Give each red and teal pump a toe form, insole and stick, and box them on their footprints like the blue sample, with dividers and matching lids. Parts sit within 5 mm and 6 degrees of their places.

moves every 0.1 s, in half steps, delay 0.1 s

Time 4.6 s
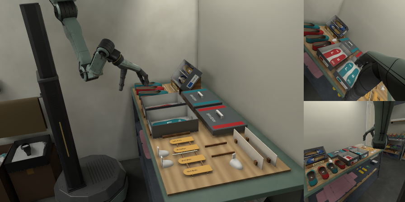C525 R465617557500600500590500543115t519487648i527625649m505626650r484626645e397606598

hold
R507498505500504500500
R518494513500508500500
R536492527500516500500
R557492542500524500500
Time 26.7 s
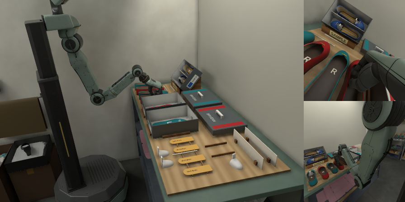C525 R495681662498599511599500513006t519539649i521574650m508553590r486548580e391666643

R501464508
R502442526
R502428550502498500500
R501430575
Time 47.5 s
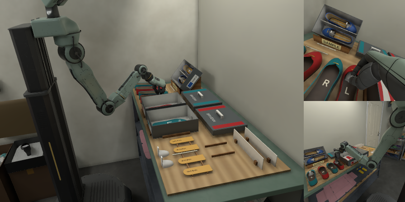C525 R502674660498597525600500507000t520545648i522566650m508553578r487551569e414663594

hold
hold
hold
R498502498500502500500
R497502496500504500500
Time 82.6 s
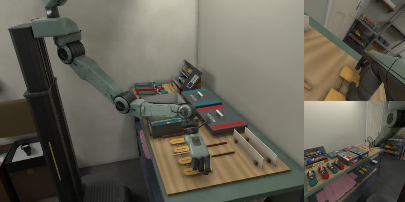C525 R541686461500600500519500402029t522523628i522589630m508552590r487549579e456630533

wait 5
R500500502
hold
hold
R500502500
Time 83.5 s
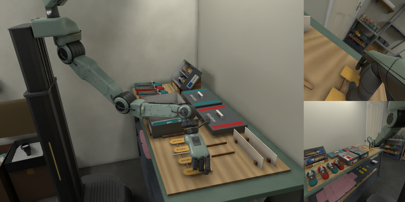C525 R541686462501600500519500402029t522523628i522589630m508552590r487549579e456631533

R500510500498502500500
R500516498
R500512500498500500500
hold
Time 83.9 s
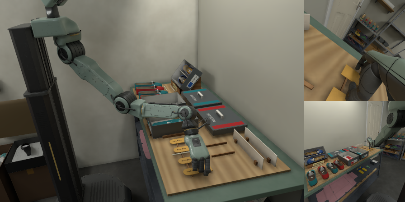C525 R541688462500600499518499402029t522523628i522589630m508552590r487549579e456631533

R498500500
Rt500500501
Rt500501500i500498500
Rt501505500i501495500
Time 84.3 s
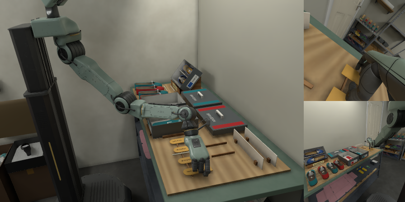C525 R541689462500600498518498402029t522523628i522589630m508552590r487549579e456631533

Rt501504500
Rt500504500i500495500
Rt500504500i500495500
Ri500495500
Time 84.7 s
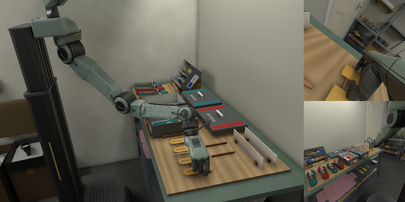C525 R541689462500600498518498402022t522527629i523583630m508552590r487549579e456631533

Rt500500499i500499499m500500499r500500499
Ri500499499m500500496r500500497
Rr500500496
Rt500503500i500497500m500500496
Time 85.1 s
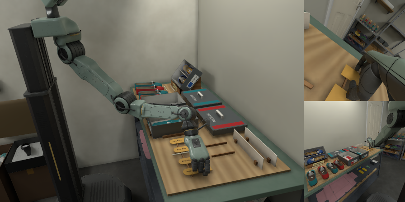C525 R541689462500600498518498402022t522527628i523583630m508552587r487549577e456631533

Rm500500497r500501497
hold
hold
R500492500
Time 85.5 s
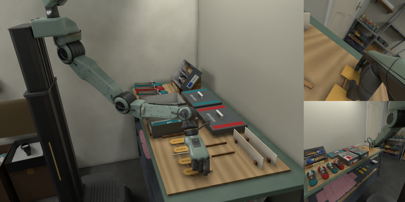C525 R541689462500600498518498402021t522528629i523583631m508552584r487550574e456631533

R500484500
R500478500
R500476500
hold
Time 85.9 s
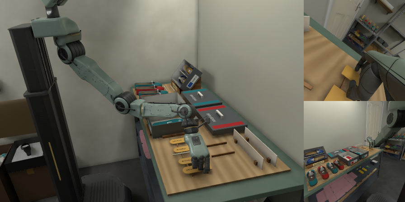C525 R541685462500600498518498402021t522528629i523583631m508552584r487550574e455631533

hold
R500500500
hold
R500498500
R500492500e498496500
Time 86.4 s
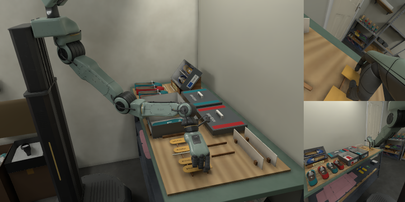C525 R541684462500600498518498402021t522528629i523583631m508552584r487550574e456631533

R500482500e498486500
R500472500e498472500
R500462500e498464500
R500452500e500462500
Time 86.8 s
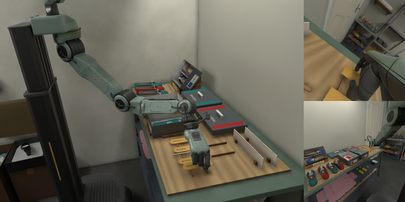C525 R541679462500600498518498402021t522528629i523583631m508552584r487550574e456628533

R498456500e500464500
R500462500e498464500
R500466500e498464500
R500462500e500462500
